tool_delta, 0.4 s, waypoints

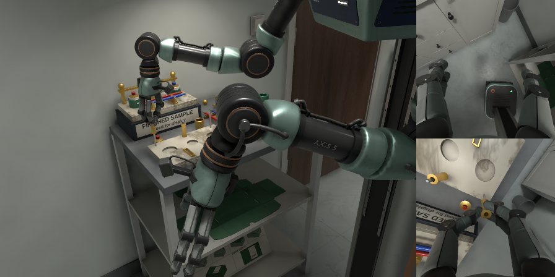R -204 415 943, -8 100 -1, -46 -5 -89, 1, tips 0 -13 144, 12 4 146, -12 7 146. L -64 392 413, -42 91 -2, -4 0 100, 126, tips 0 75 145, 12 -74 147, -12 -74 147. Base. Camera 534, -3 46 89, 100 6 0

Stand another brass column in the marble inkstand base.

R503497545500499500499t500510496i500495498m500491496 L501500501 B500500500
